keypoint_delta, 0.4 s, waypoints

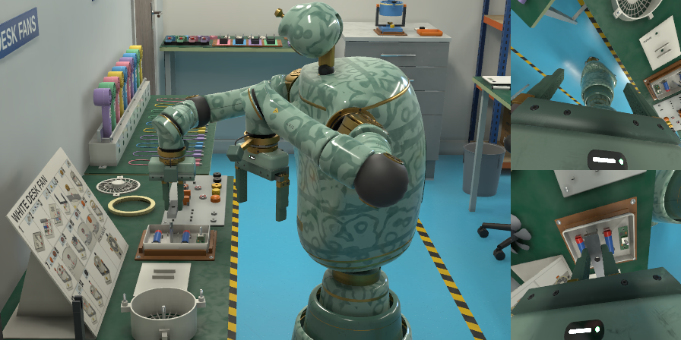R -198 711 1733, 1 100 1, 100 -1 0, 22. L 17 566 1383, 0 100 1, -64 -1 77, 110. Base. Camera 807, 0 33 94, 100 -1 0

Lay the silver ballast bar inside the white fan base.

R496512489520500499477500499 L500500501 B500500500
